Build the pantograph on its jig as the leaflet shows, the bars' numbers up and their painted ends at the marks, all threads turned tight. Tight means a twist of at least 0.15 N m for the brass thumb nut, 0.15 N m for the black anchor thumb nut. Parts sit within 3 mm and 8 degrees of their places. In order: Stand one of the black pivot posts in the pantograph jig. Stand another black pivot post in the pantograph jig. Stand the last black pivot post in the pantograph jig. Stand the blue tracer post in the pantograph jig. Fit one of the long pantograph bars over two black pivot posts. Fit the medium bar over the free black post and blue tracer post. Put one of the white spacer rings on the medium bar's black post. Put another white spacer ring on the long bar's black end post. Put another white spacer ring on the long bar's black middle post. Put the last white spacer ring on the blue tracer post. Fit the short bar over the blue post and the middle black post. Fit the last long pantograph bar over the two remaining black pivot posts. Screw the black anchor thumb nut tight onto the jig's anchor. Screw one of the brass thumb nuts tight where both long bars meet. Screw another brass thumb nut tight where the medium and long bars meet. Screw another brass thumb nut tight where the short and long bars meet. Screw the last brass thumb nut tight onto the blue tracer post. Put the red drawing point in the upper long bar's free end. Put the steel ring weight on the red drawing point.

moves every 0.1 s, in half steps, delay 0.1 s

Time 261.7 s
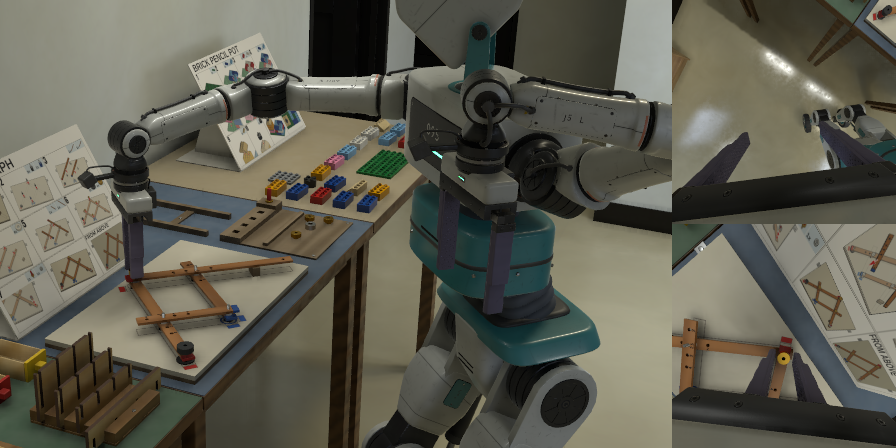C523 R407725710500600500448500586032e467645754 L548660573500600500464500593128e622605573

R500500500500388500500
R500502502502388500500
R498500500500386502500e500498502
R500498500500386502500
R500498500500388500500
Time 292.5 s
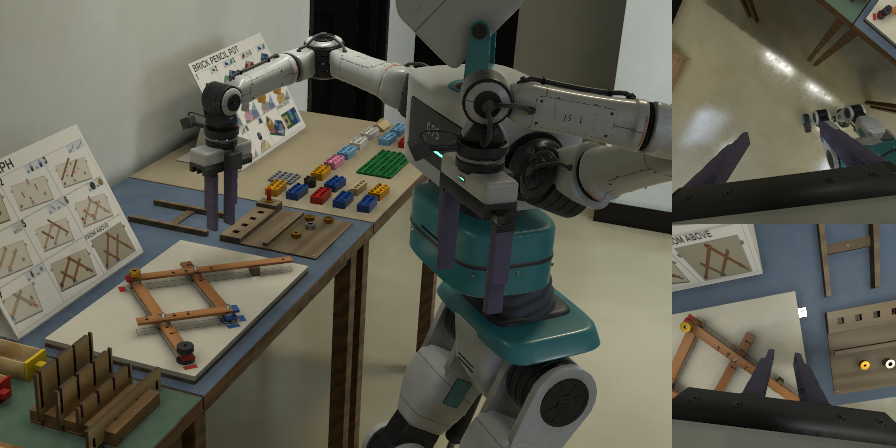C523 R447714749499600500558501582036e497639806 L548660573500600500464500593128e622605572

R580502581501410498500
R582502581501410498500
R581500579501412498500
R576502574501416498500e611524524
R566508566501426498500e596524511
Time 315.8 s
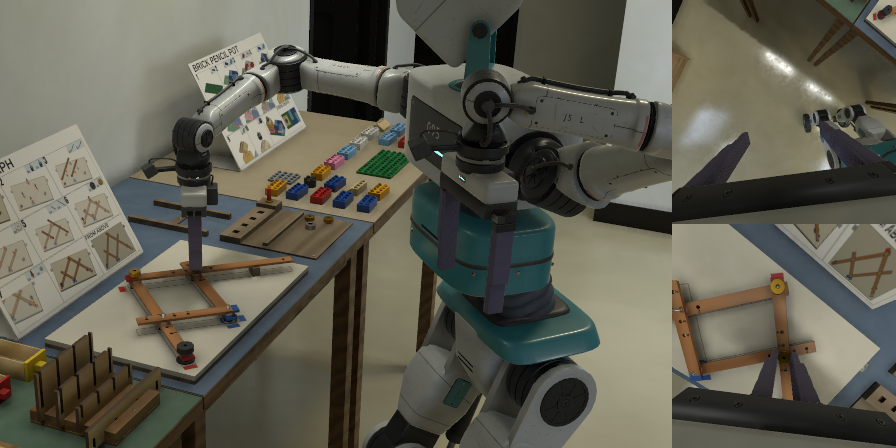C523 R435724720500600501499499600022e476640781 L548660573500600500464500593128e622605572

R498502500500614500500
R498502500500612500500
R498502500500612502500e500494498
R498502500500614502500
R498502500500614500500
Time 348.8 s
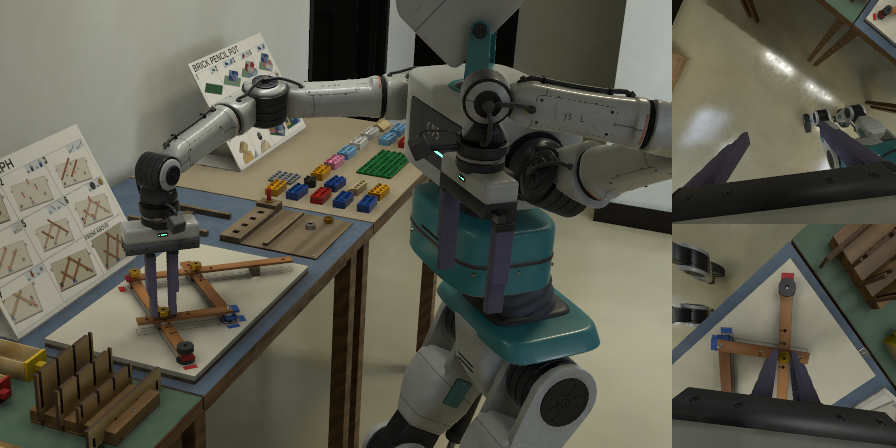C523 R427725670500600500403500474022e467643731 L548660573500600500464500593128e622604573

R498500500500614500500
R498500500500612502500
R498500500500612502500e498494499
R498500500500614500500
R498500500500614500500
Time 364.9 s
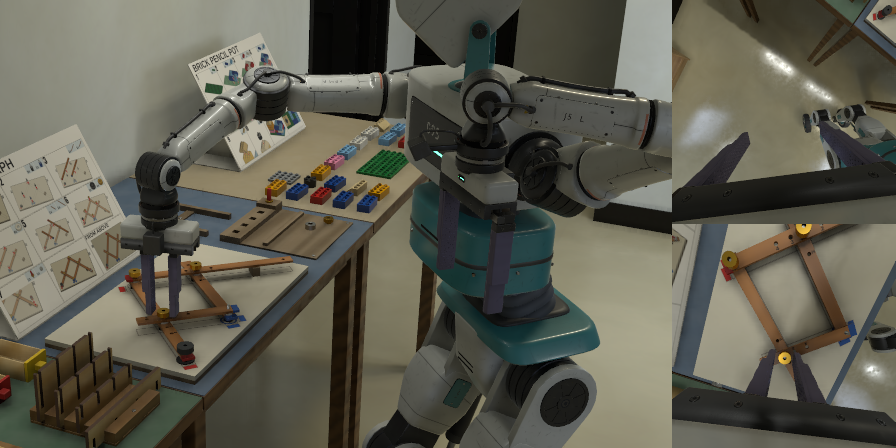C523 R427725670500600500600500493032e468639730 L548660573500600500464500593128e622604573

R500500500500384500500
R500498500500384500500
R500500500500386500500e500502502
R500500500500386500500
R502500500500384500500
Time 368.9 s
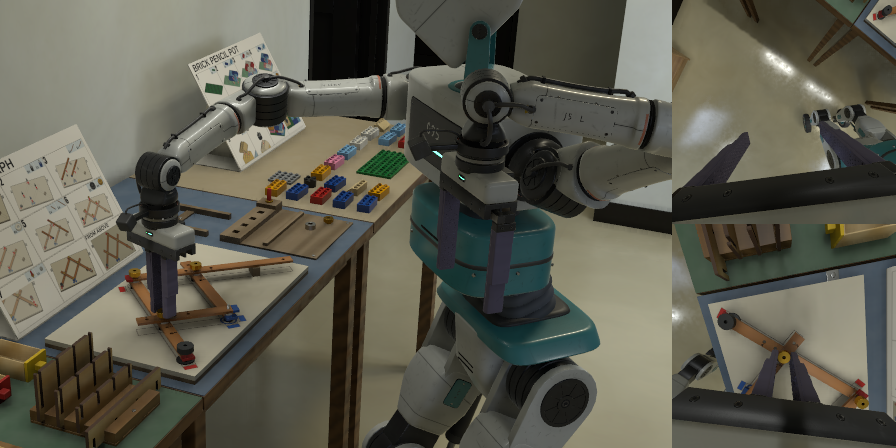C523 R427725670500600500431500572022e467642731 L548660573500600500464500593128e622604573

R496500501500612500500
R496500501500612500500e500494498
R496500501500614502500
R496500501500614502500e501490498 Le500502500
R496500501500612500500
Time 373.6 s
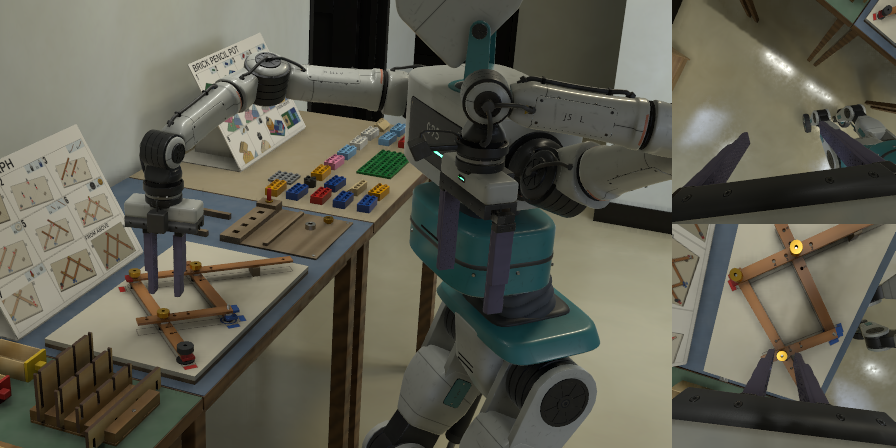C523 R429715674500600500599500486036e467632737 L548660573500600500464500593128e622604573

R551500599501440498500e511480611
R555500606501434498500
R557500607501432498500
R558500609501432498500
R558502611501434498500
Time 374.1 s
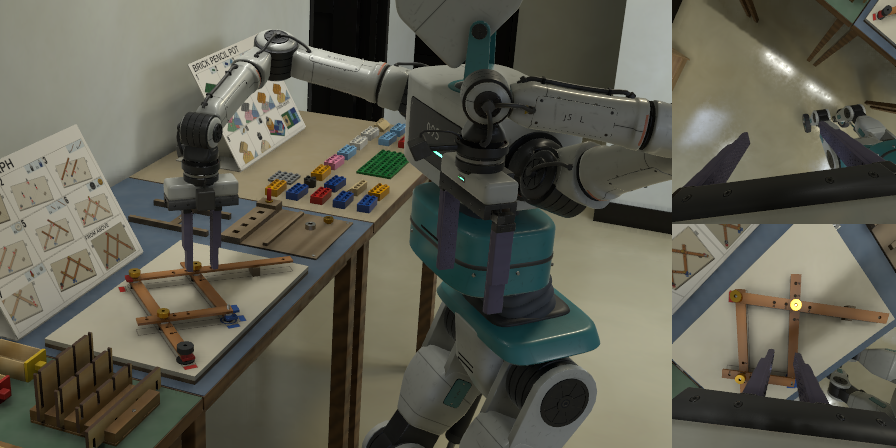C523 R443714700499600499592501540036e471628767 L548660573500600500464500593128e622604573

R558502611501434498500e557506607
R558500609502432500500
R558500609502432500500
R558502611503432497500
R556502612503432497500
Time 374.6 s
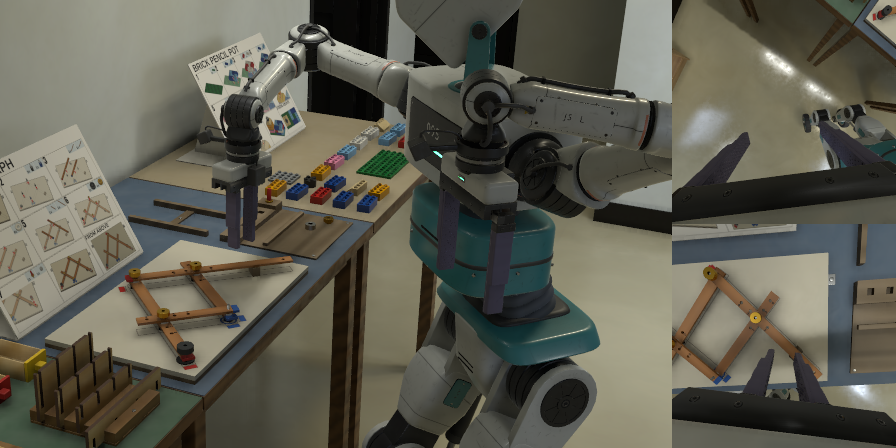C523 R458714729499600499550502587036e489632798 L548660573500600500464500593128e622604573

R556502612502432500500
R558502611502434500500
R558502611503434497500
R556500612503432497500e637558536
R556502612502432500500e638556517
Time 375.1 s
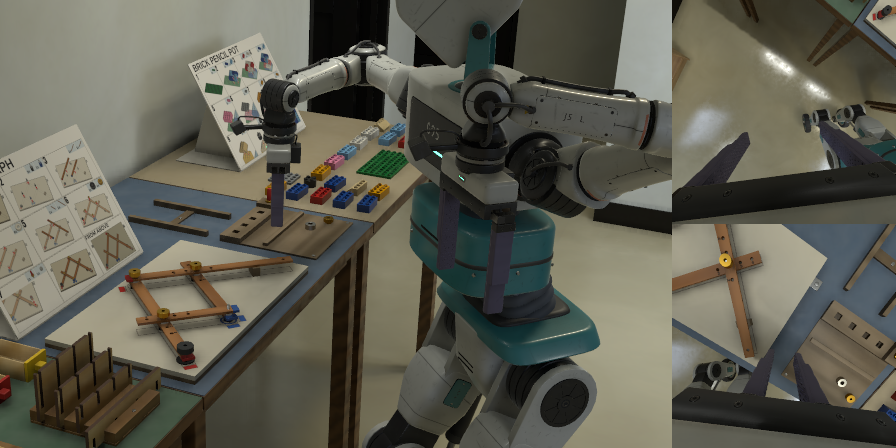C523 R474714759499600499489501599036e522646818 L548660573500600500464500593128e622604573

R558502611502432500500e639552503
R559502613504432499500e630536491
R558500609504434499500e616502486
R555502606504438499500e601482483
R548508595504446499500e580486480
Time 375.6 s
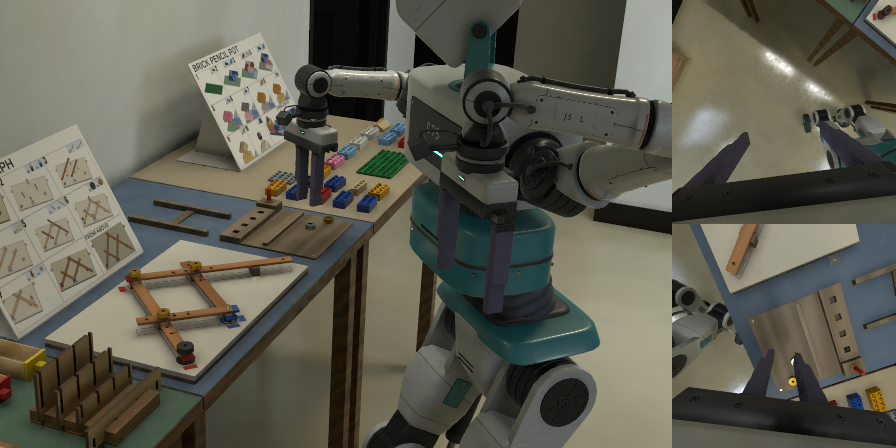C523 R490715788499600499432500573036e559657819 L548660573500600500464500593128e622604573

R540518579501454498500e557494482
R526536553502468500500e540496486
R515546529502482500500e520502491
R507538513502492500500
R501526506
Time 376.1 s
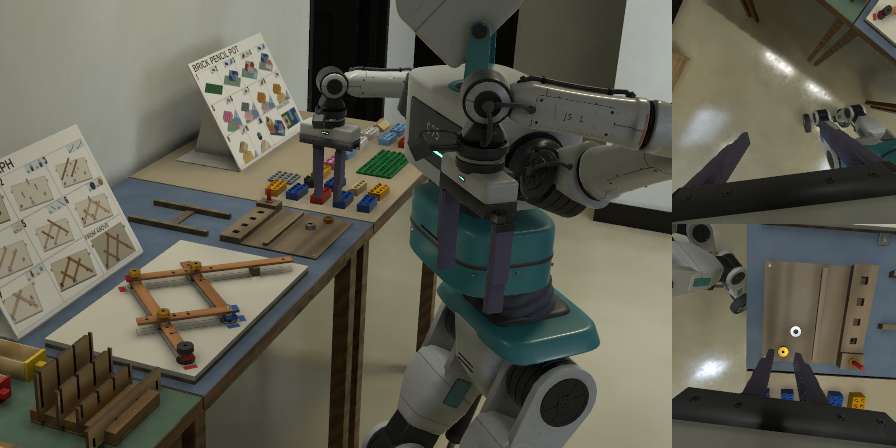C523 R499722806500600499410500543036e574656814 L548660573500600500464500593128e622604573

hold
R500504500
hold
hold
hold
R500508502
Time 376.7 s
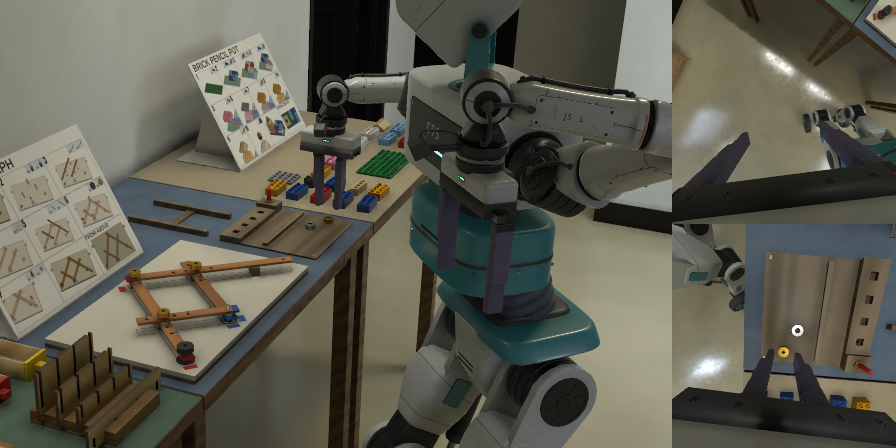C523 R499725807500600500409500542036e574656814 L548660573500600500464500593128e622604573

R502520501
R502532501
R502538501
R500532500e497486505
R500522500e493482506
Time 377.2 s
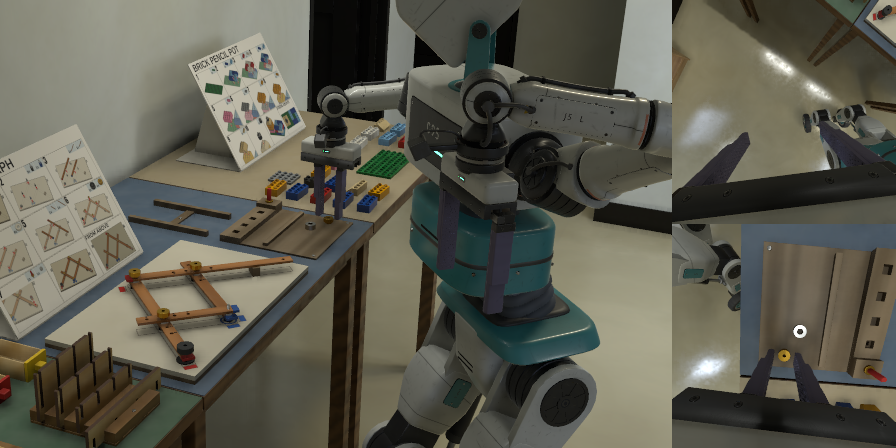C523 R500732807500600500409500542036e574656814 L548660573500600500464500593128e622604573

Re497490503
R500502500
hold
R500500500500500500464
hold
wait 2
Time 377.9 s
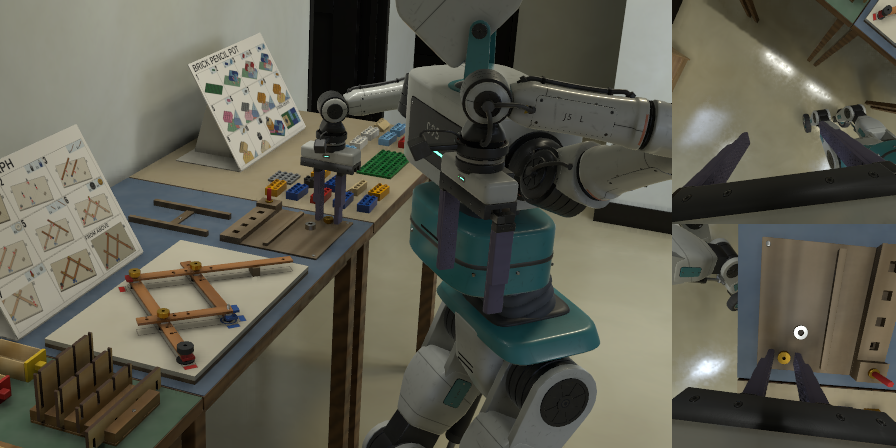C523 R500734807500600500409500542036e573653815 L548660573500600500464500593128e622604573

hold
hold
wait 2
R500488500
R500472498
R499450494500496500500
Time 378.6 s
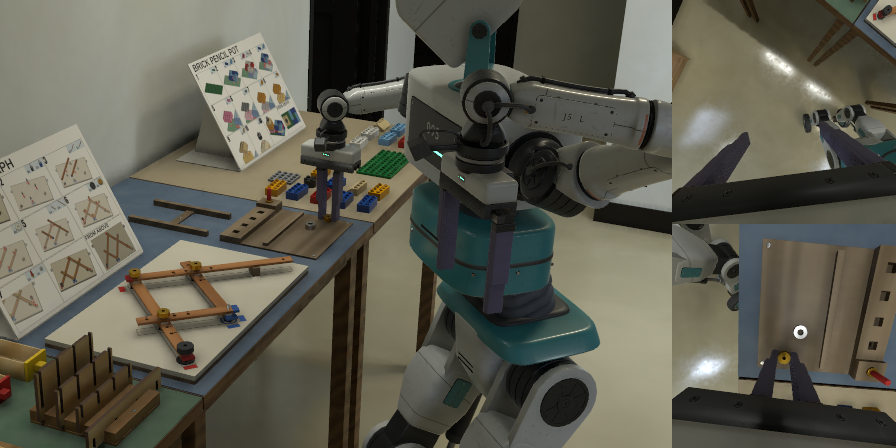C523 R500732807500600500409500542022e573653815 L548660573500600500464500593128e622604573

R495432487500490500500e499490502
R485428471500478500500e483492508
R475438448500464498500e461494516
R465462424500446498500
R454484406500432500500
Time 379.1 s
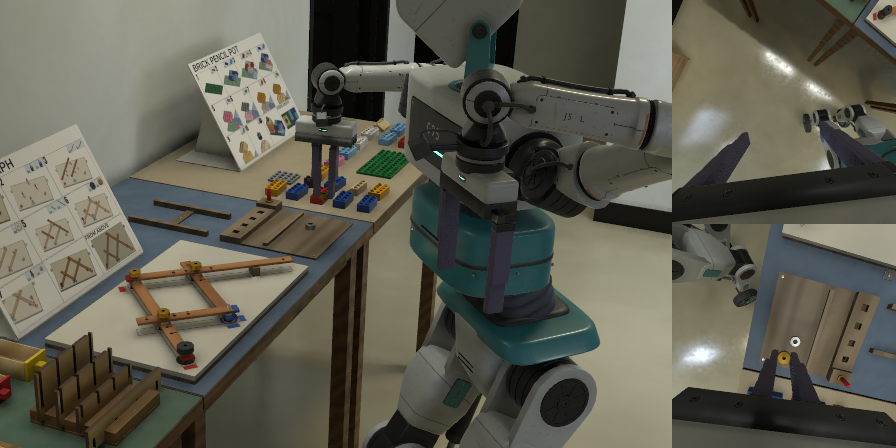C523 R495716798500600500402500522022e570651817 L548659573500600500464500593128e622604573

R450496397500424500500e397488523
R449498393498422500500e382490515
R450498391498422500500e373488504
R452500390498422500500e366482492
R454500388498422500500
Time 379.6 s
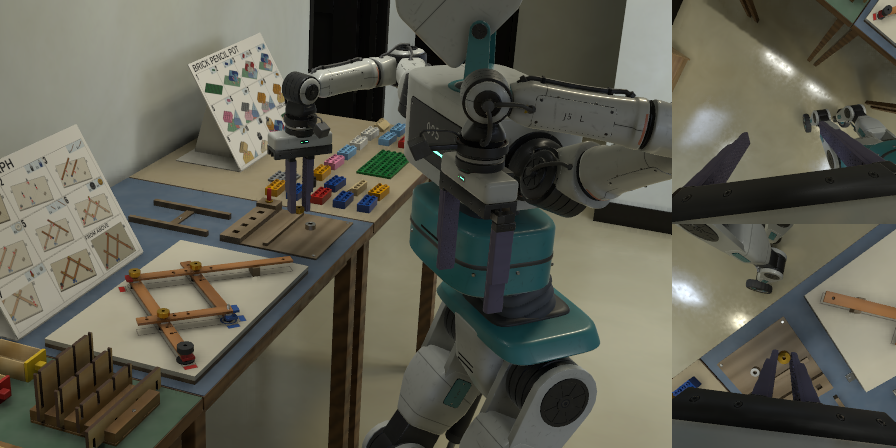C523 R482715770500600501413501451022e540647821 L548659573500600500464500593128e622604573

R456500387498422500500
R458500387498422500500
R462500388498422500500
R464498385498422500500e387476427
R465500385498422500500
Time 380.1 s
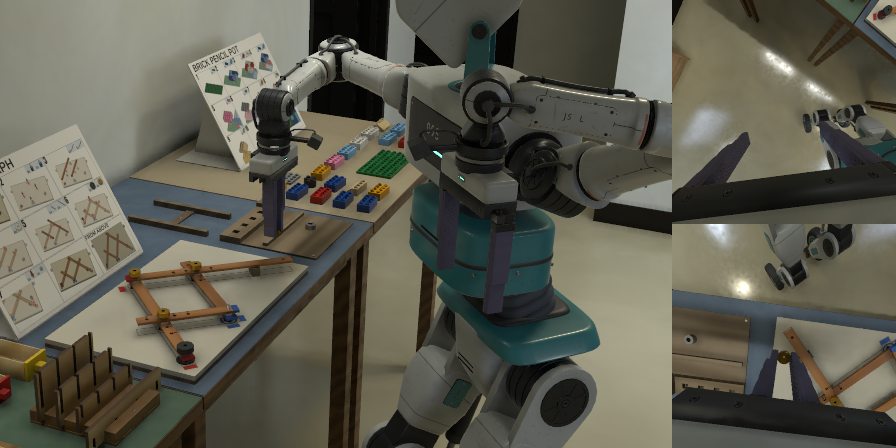C523 R471715739501600501469501405022e502641809 L548660573500600500464500593128e622604573

R467498384498422500500
R469500384498422500500
R469500384496422501500
R469500384496422501500e442490397
R471500390498426500500
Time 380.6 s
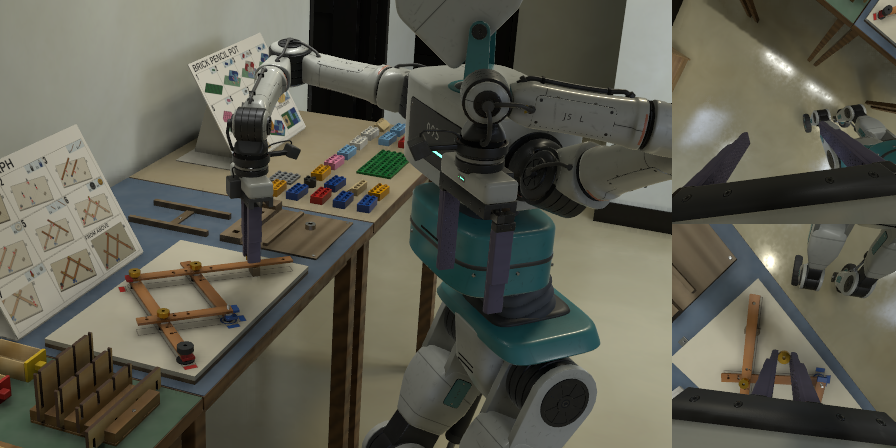C523 R463715707501600501543500410022e477637783 L548660573500600500464500593128e622604573

R471500398499432502500
R475502414498442500500
R478504429498452500500
R486518450498466500500
R490532469499478502500
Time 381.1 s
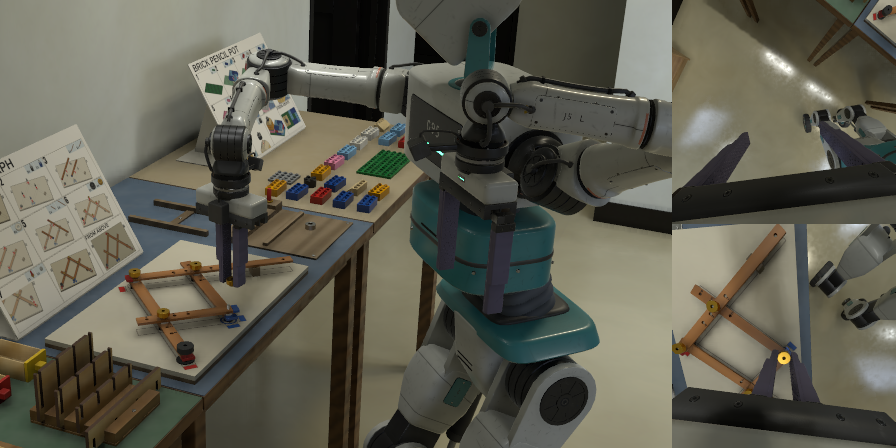C523 R456716683501600501584500446022e468637757 L548660573500600500464500593128e622604572

R495530487
R497522497498498500500
hold
hold
R500500500
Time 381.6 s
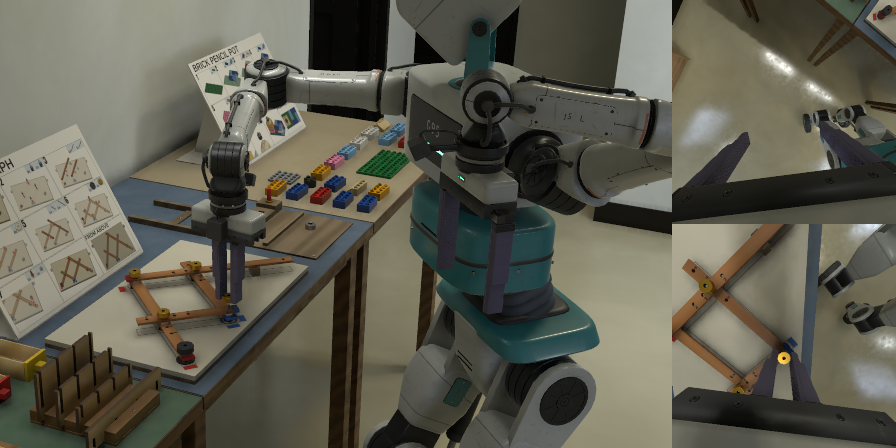C523 R455722680500600500588500452022e467640753 L548660573500600500464500593128e622604572

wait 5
R498500499
R498502499
R498504500
R500506500
R500508500
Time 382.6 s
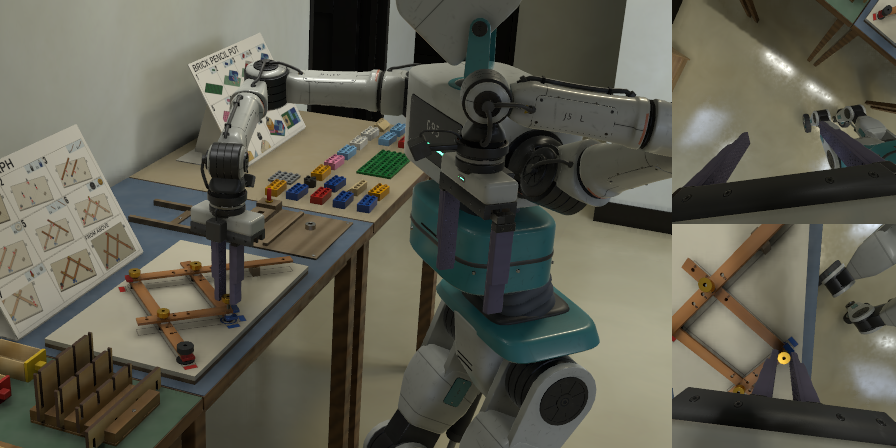C523 R455722680500600500588500452022e467641753 L548660573500600500464500593128e622604572

R500510500
R500510500
R500506500
hold
hold
R500500500500546500500
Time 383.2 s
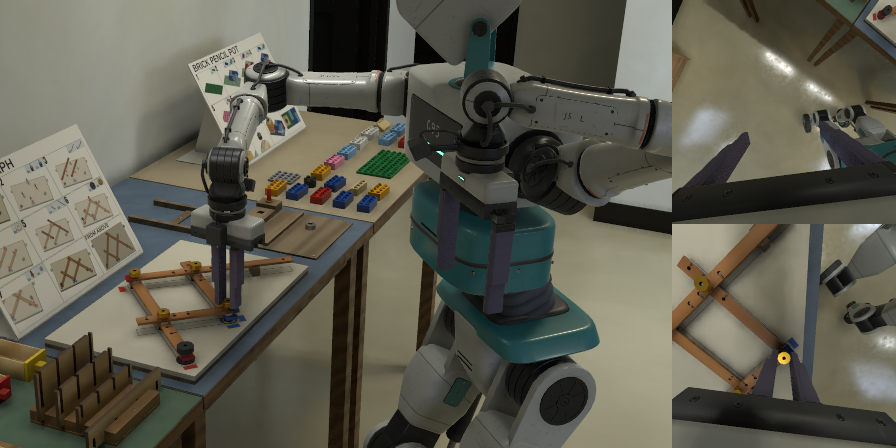C523 R455724680500600500588500452022e467642753 L548660573500600500464500593128e622604572

R500500500500592500500
R500500500500610500500e500498498
R500500500500610500500
R500500498500610500500
R500500498500612500500e500500500
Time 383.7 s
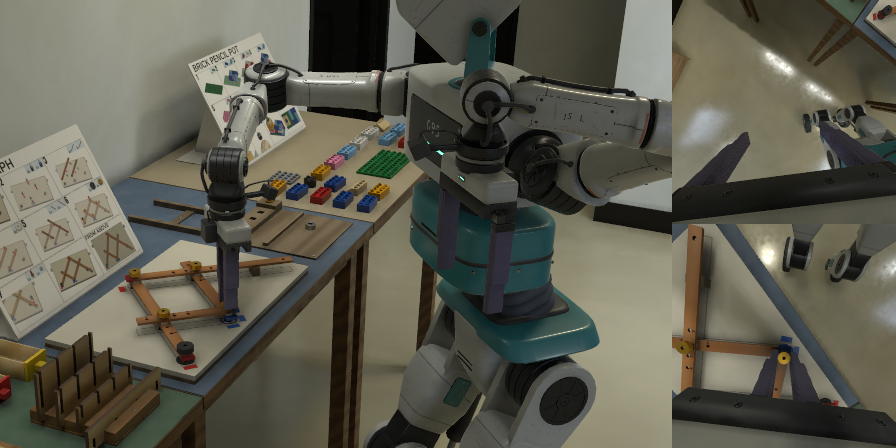C523 R455724680500600500531500405022e467642753 L548660573500600500464500593128e622604572

R500500498500612500500
R500500498500610502500
R500500498499610502500e500502500
R500500498498610500500
R500500498498612500500e500502500
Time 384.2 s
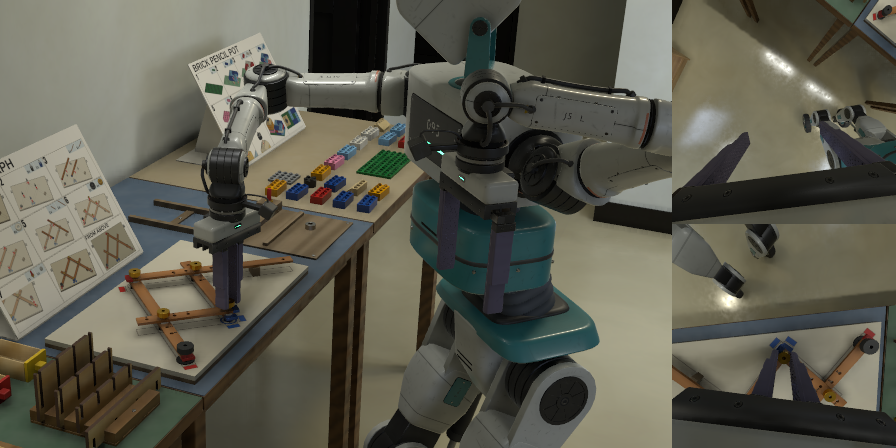C523 R455724680500600501433500426022e467642753 L548660573500600500464500593128e622603572

R500500498498612500500
R500500498498610500500e500500498
R500500498500610500500
R500500498500612500500
R498500499498612500500e500502498
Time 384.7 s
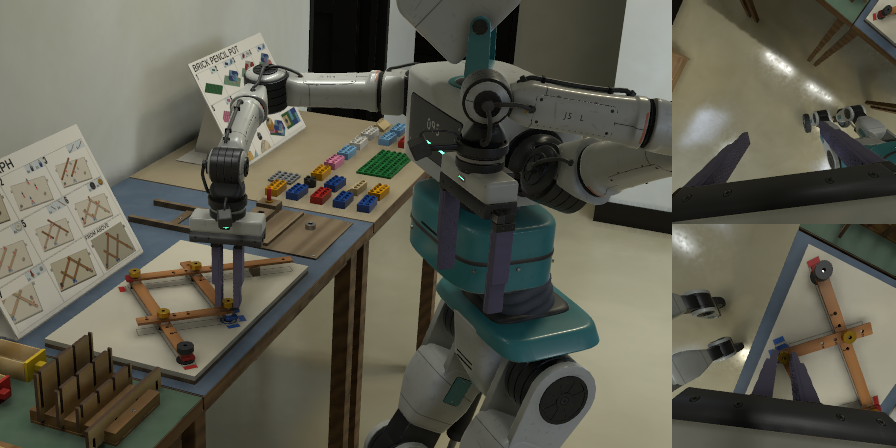C523 R455724680500600500402500521022e467643753 L548660573500600500464500593128e622603572

R498500499498610500500
R498500499498610500500
R498500499500612500500e500500498
R498500499500612500500
R498500499499612502500
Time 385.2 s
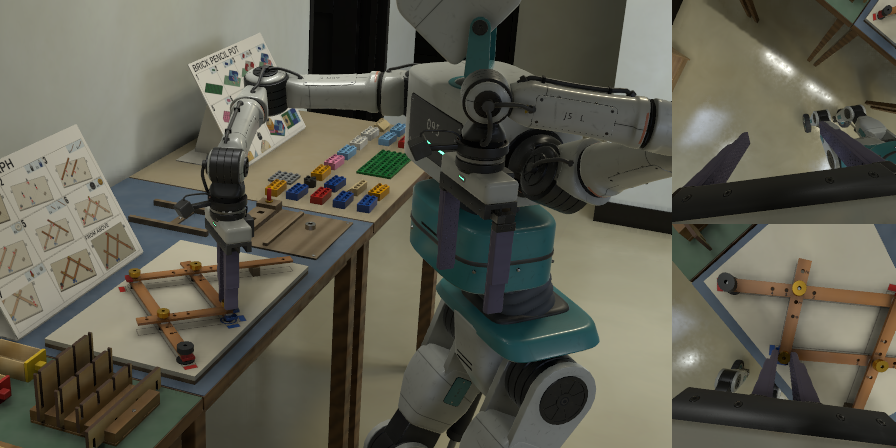C523 R455724680500600501470500595022e467643753 L548660573500600500464500593128e622604572

R498500499499610502500e500502502
R498500499498610500500
R498500499498612500500e500500500
R498500499498612500500
R498500499499606502510
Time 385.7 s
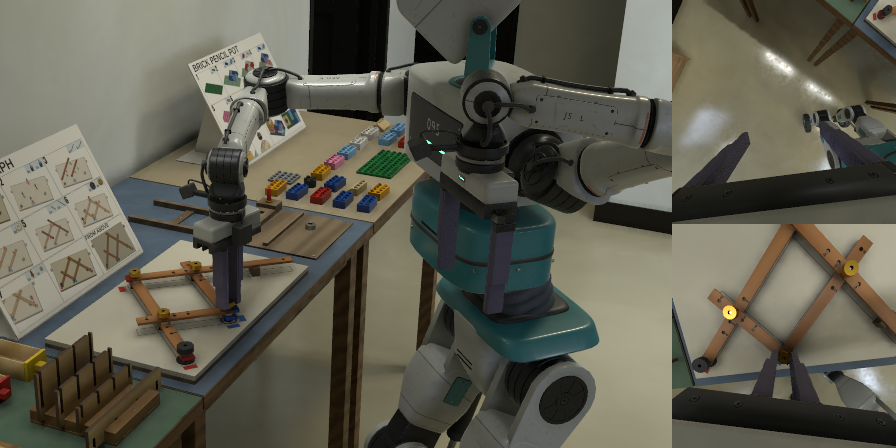C523 R455724680500600501568499574022e467644753 L548660573500600500464500593128e622603572

R498500499499578502500e500500500
R498500499498546500500
R500500500500522500500
hold
hold
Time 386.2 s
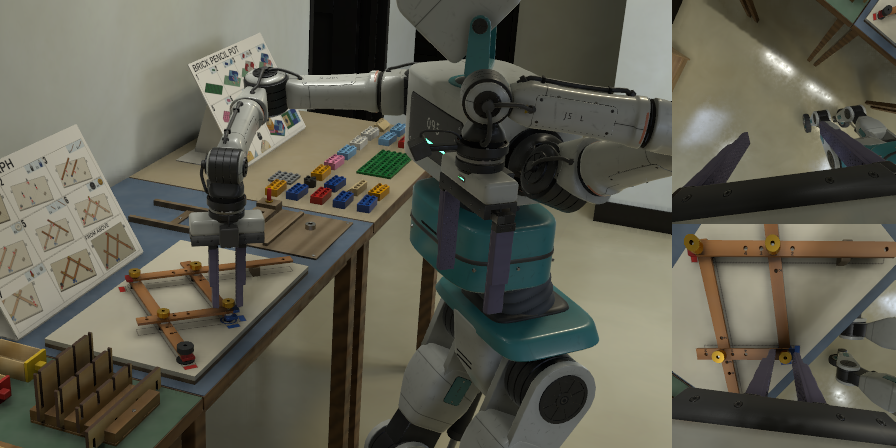C523 R455724680500600500598500520032e467644753 L548660573500600500464500593128e622603572

hold
hold
hold
R500500500500452500500
R500500500500404500500
R500500500500388500500e500498498
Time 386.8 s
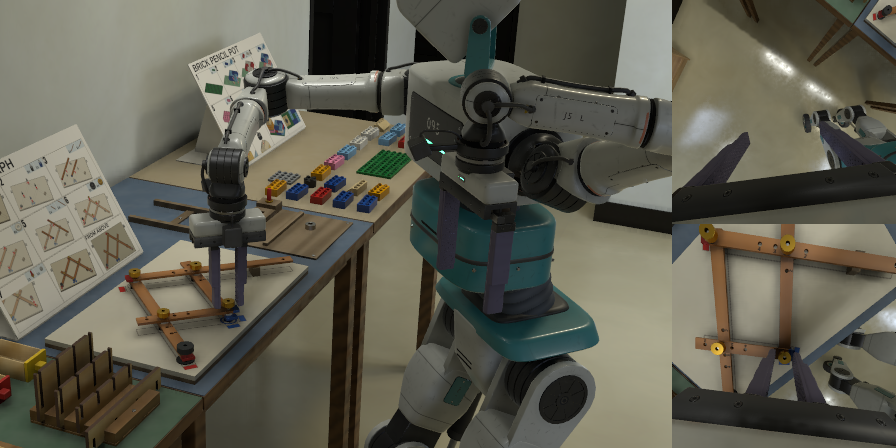C523 R455724680500600500590500544032e467644753 L548660573500600500464500593128e622603572

R500500500500388500500
R500500500500386500500e500494498
R500500500500386500500
R500498500500388500500
R500500500500388498500e499498496
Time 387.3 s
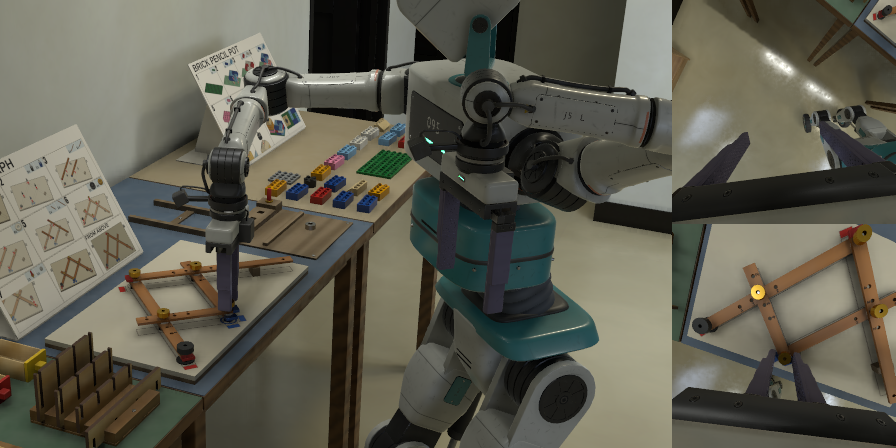C523 R455724680500600500505500600032e467644753 L548660573500600500464500593128e622603572

R498500500500386500500
R500500500500386500500
R500500500500388500500e500496498
R500500500500388500500
R500498500500386500500
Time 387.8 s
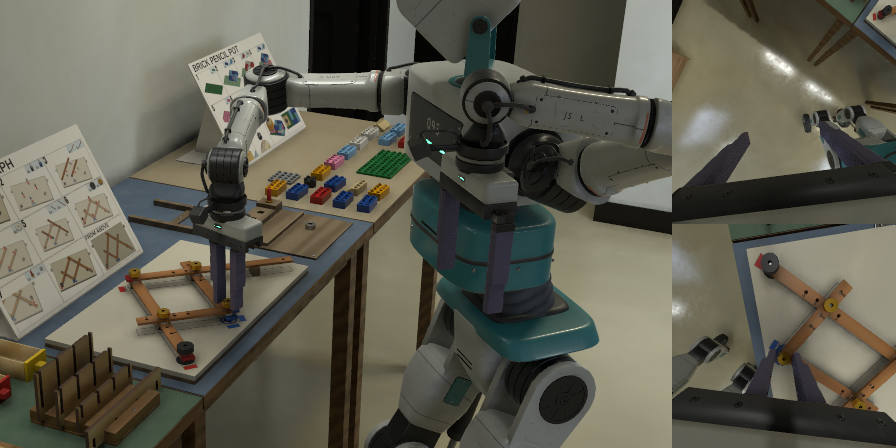C523 R455724680500600500415500553032e467643753 L548660573500600500464500593128e622603572

R500500500500386500500e500494498
R500500500500388502500
R500500500500388502500
R500500500500386500500e500496498
R498500500500386500500
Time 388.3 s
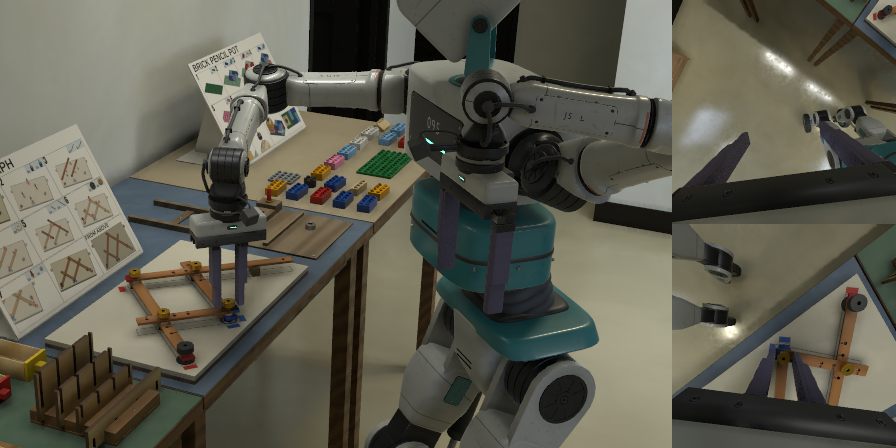C523 R455724680500600500413500451032e467643753 L548660573500600500464500593128e622603572

R500498500500388500500
R502500500500388500500
R500500500500386500500e499494496
R500500500500386500500
R500498500500388500500
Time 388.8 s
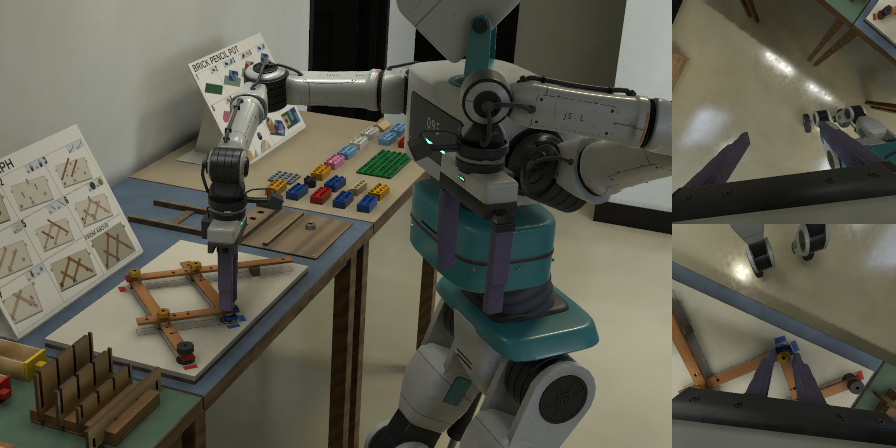C523 R455724680500600500502500400032e467642753 L548660573500600500464500593128e622603572

R500500500500388500500
R500500500500386500500e500496498
R500500500500392500468
R500500500500422500500
R500500500500454500500
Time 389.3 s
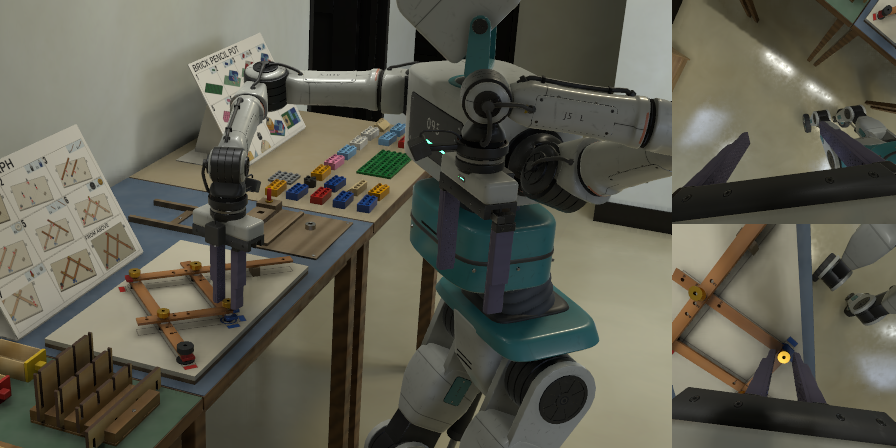C523 R455724680500600500586500449032e467641753 L548660573500600500464500593128e622603572

R498500500500478500500
hold
R500500500
hold
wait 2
R500500500500548500500e500496498
